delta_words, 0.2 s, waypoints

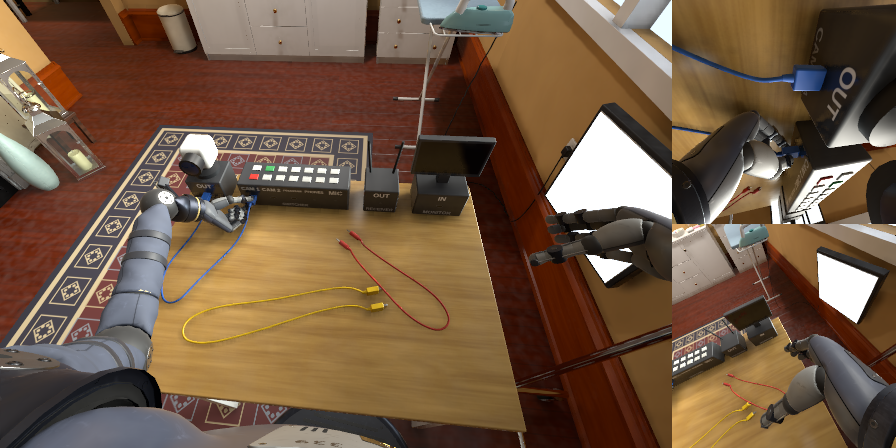R 282 344 223, -66 69 30, 65 31 70, 96, tips 15 -12 123, 21 106 124, 4 106 125, -13 107 122, -28 104 102. L -251 607 527, 80 11 59, 6 -99 11, 0, tips 14 -38 124, 16 -58 126, 7 -45 63, -10 -43 56, -22 -42 51. Base. Head 12 53. Camera 1409, -2 80 59, 100 2 0

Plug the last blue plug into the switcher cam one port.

R right 0 cw 1t500500500 L near 1 tipaway 0 open 3t501506500i499496499m499501509r500502509l501502505
